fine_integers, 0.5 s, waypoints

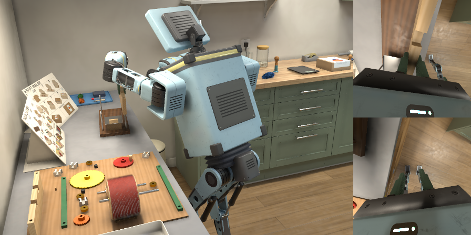R 426 36 929, -1 0 -100, 25 -97 0, 38. L 636 138 1017, 3 2 -100, -44 -90 -3, 20. Base. Camera -1168 1121 1620, 74 -57 -36, -62 -78 -4
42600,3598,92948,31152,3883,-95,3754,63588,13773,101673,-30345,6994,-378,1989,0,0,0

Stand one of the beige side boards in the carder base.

42580,3596,92940,31152,3882,-96,3754,63738,13866,96028,-30621,7058,45,0,-1,-2,-1
